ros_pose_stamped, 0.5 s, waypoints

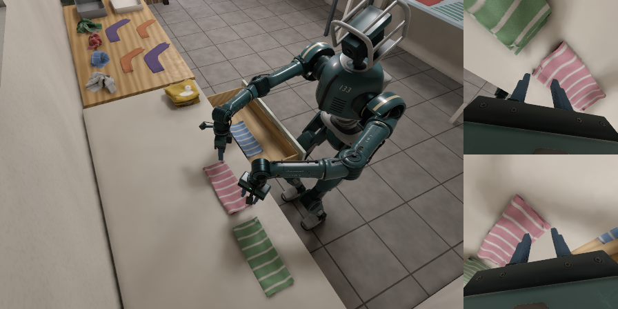R 630 -44 927, 7 12 -99, -53 -84 -14, 41. L 627 210 933, 7 -12 -99, 52 -84 14, 42. Base. Camera 949 682 1879, -29 -57 -77, -90 44 1
right_pose: {position: {x: 0.6303, y: -0.0445, z: 0.9273}, orientation: {x: -0.958, y: 0.278, z: -0.017, w: 0.069}}
right_gripper: {position: 0.0410}
left_pose: {position: {x: 0.6268, y: 0.2095, z: 0.9330}, orientation: {x: 0.959, y: 0.274, z: 0.018, w: 0.068}}
left_gripper: {position: 0.0425}
base: {forward: 0.0000, left: 0.0000, turn_left: 0.000}

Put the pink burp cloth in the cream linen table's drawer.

right_pose: {position: {x: 0.6308, y: -0.0487, z: 0.8720}, orientation: {x: -0.958, y: 0.277, z: -0.018, w: 0.065}}
left_pose: {position: {x: 0.6304, y: 0.2096, z: 0.8749}, orientation: {x: 0.959, y: 0.274, z: 0.018, w: 0.068}}
base: {forward: 0.0000, left: 0.0002, turn_left: 0.000}
